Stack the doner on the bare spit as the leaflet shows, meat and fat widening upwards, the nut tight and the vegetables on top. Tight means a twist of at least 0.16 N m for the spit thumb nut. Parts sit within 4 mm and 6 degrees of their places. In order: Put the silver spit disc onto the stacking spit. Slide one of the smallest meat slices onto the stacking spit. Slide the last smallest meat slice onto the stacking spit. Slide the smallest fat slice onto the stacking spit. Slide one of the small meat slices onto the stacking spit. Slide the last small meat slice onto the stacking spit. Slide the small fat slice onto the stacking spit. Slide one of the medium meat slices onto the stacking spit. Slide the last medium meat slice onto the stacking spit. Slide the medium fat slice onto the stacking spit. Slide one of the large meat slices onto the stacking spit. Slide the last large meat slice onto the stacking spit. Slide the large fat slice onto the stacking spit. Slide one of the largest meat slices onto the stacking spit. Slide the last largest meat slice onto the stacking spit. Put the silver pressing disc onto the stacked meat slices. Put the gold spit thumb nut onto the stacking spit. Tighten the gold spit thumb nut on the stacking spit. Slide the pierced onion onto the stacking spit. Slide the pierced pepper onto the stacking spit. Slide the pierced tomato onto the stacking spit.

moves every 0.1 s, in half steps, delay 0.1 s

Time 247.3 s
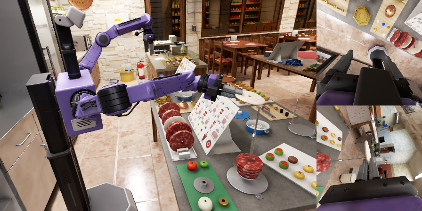C525 R576578425591519463517402491007e461562392 L478566620500600500539500408094e406535584

R516534485497498498500
R504526495
R500514500
hold
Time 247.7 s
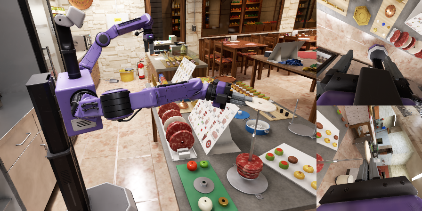C525 R581583420592516463515401494007e463565391 L478566620500600500539500408094e406535584

hold
hold
hold
R500512500
R500528500
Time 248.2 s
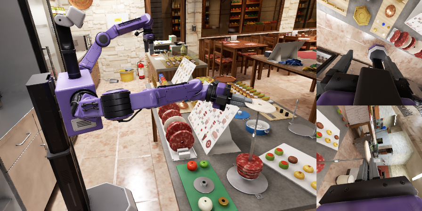C525 R581584420592516463515401494007e463565391 L478566620500600500539500408094e406535584

R500552500
R503572500
R504598498
R506616499
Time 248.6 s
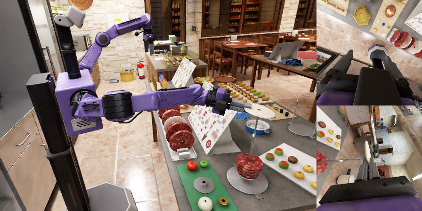C525 R581591420592516463515401494007e464567392 L478566620500600500539500408094e406535584

R504616498
R501600498
R501576498
R500558500
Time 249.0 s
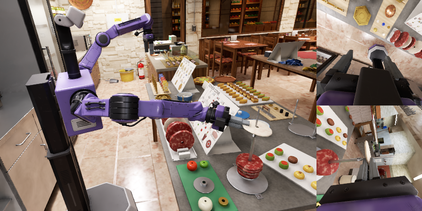C525 R582612420592516463515401494007e468571395 L478566620500600500539500408094e406535584

R497552500
R500564500
R500584500500500497500
R500604500498500496500
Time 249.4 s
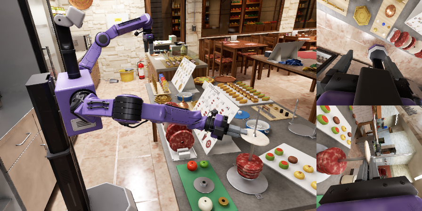C525 R581620420592516463515401494007e470572396 L478566620500600500538500408094e406535584

R500610500498500493500
R500598500
R500576500498498496500
R500556500498500499515e514528518
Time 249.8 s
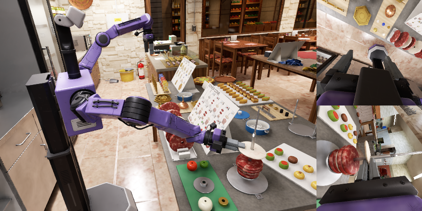C525 R581639420592512463512401495007e477579404 L478566620500600500539500408094e406535584

R500532500500500500506
hold
hold
hold
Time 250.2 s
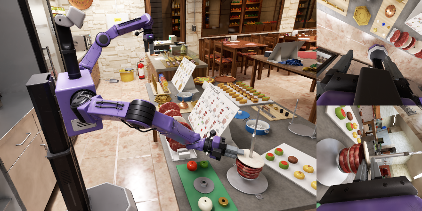C525 R581645420592512463511401495013e478582406 L478566620500600500538500408094e406535584

hold
hold
R486498505
R472494512
R453486520502500501500
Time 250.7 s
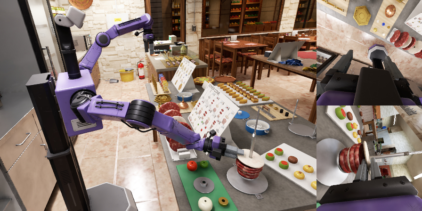C525 R581645420592512463512401495013e478582405 L478566620500600500539500408094e406535584

R444472529506502502500
R444444539512506507500
R450418545520510510500
R453404555528514513500
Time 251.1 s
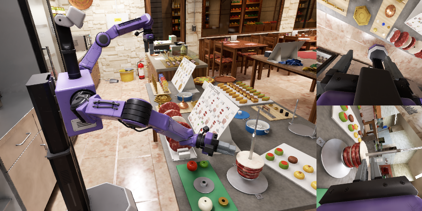C525 R572641424592515463513401492013e475578401 L478566620500600500539500408094e406535584

R448408561533516516505
R440426568536518519500
R435448572537518520500
R430472575540518520500
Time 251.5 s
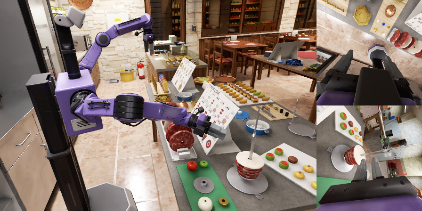C525 R563625434586530459520406473018e470571397 L478566620500600500539500408094e406535584

R429490577540518520500
R426500577539518521500
R426504577539518521500
R426504577539518521500
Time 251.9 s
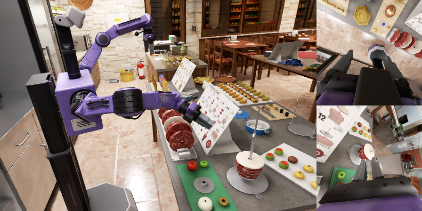C525 R551622447577549460526417450018e470566399 L478566620500600500539500408094e406535584

R425506579539518521500
R426504580539518521500
R426504580542518521500
R425504582542518521500
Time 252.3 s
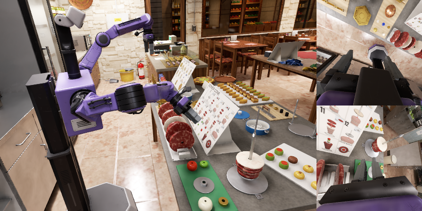C525 R538623460567566465529434430018e472565403 L478566620500600500539500408094e406535584

R425504582541518522500e515510516
R425504582539518521500
R425504582539518521500
R425504582540518520500
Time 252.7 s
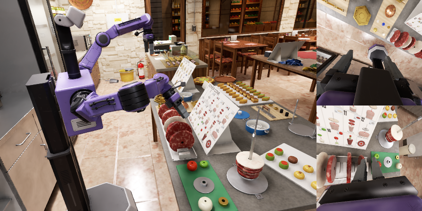C525 R526623473555580476528456414018e474565406 L478566620500600500539500408094e406535584

R424502583540518520500
R424502583541518522500
R428504581539518521500
R445520571534516518500
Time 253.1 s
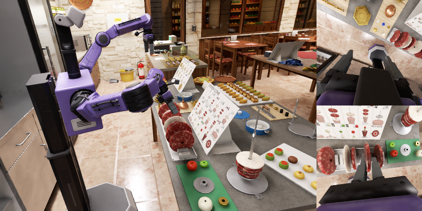C525 R513624487543590491521480404018e477567409 L478566620500600500539500408094e406535584

R463538560527512515500
R487552538517508510500
R503554522511504505500
R511544508
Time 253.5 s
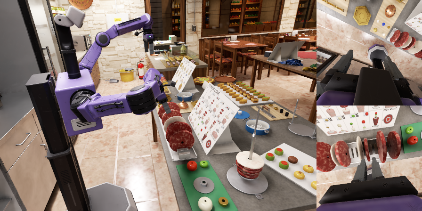C525 R505628498535594503515498401018e480572413 L478566620500600500539500408094e406535584

R510530503
R504514501
hold
hold
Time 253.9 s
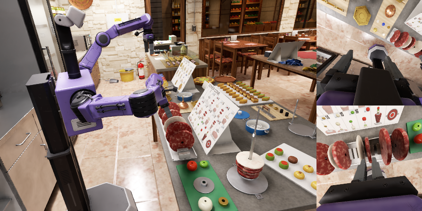C525 R507635499534594505514500401018e481575413 L478566620500600500539500408094e406535584

R500500500
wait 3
R503508500
R509520502
R516540502
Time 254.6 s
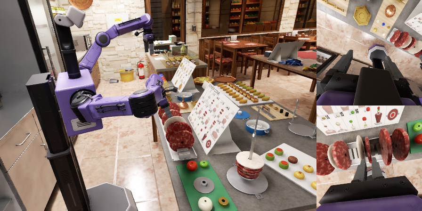C525 R507635499534594505514500401018e481575413 L478566620500600500539500408094e406535584

R522558504
R525568503
R523570502
R519556501
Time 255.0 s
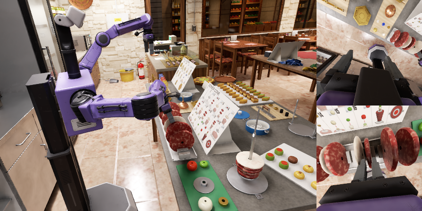C525 R511647499534594504514500401018e483580415 L478566620500600500539500408094e406535584

R513540502
R506522502
hold
hold
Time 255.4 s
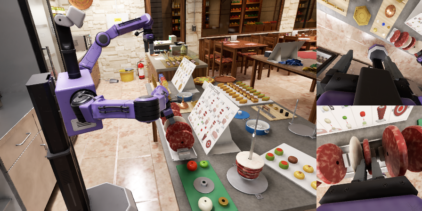C525 R513652500534594505514500401018e483582416 L478566620500600500539500408094e406535584

R500500500500498500481
hold
hold
hold
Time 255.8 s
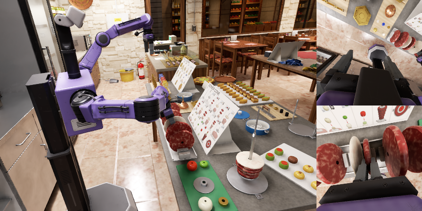C525 R513652500534594505515500401013e483582416 L478566620500600500539500408094e406535584

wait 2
R500486500
R500468500
R503438500e495482494
R504414501
R506388502
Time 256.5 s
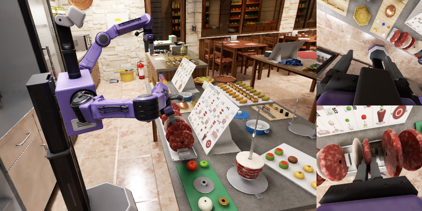C525 R513644500533594505515500401013e482579415 L478566620500600500539500408094e406535584

R509372502
R509364502
R511366498498500499500
R521378485492496494500
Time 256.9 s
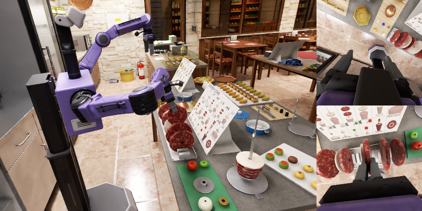C525 R515625500533594505515500401013e481573415 L478566620500600500539500408094e406535584

R531398468481492489500
R541426451472488484500
R547446440464486481500
R550460435461484482500
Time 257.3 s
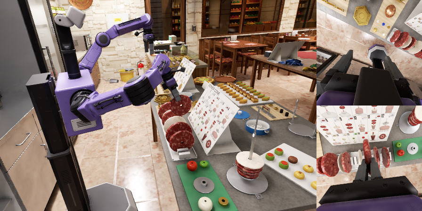C525 R520608494539592497519488403013e478563415 L478566620500600500539500408094e406535584

R552464432460484480500
R552466432461482479500
R552464432461482479500
R551464433461482479500
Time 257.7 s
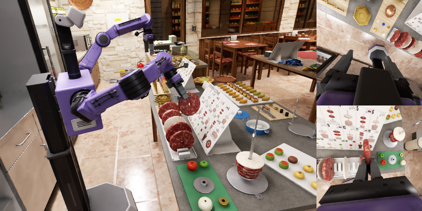C525 R529602483551584481526464410013e475557414 L478566620500600500539500408094e406535584

R551464433458484479500
R551464433458484479500
R550462435459482478500
R552462436461482479500
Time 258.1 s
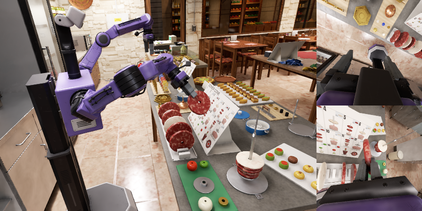C525 R538596472562571468529441424013e471553412 L478566620500600500539500408094e406535584

R552462436461482479500
R552462436460484480500e486500475
R552462436460482480500e486504472
R551462438461482479500
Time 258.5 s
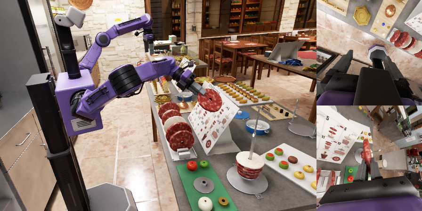C525 R547589461574555461528423443013e468551409 L478566620500600500539500408094e406535584

R551462438459482478500
R549460439459482478500
R551460438460484480500
R556464430461484482500
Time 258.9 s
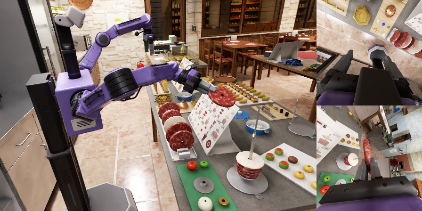C525 R556583450584536458522409466013e465553403 L478566620500600500539500408094e406535584

R565468418464484481500
R574478406469486482500
R579486399475488487500
R579496399481492489500
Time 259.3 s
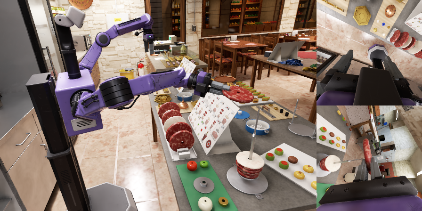C525 R567578436590518461514402487013e462557396 L478566620500600500539500408094e406535584

R572504409486494492500
R552518436489496495500
R530530462
R512534484497498498500
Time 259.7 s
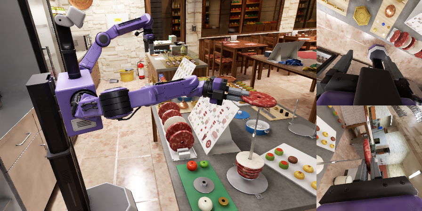C525 R579580421592511463511401496013e462564391 L478566620500600500539500408094e406535584

R504524495
R500512500
hold
hold
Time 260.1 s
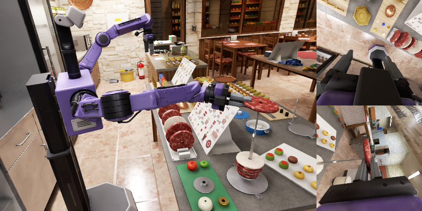C525 R580583420592511463510401497013e462566391 L478566620500600500539500408094e406535584

hold
R497510500
R496522499
R496544499
R498562499
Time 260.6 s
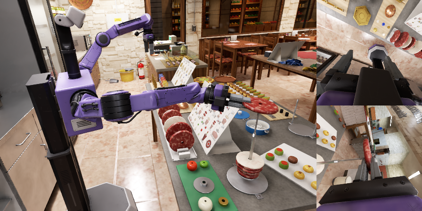C525 R580585420592511463510401496013e462566391 L478566620500600500539500408094e406535584

R501590498
R504610498
R504616498e527530515
R504606498e527528517
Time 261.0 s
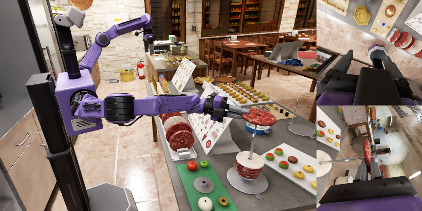C525 R580598420592510463510401496013e465569392 L478566620500600500539500408094e406535584

R500584500
R500562500
R497548500
R500558500
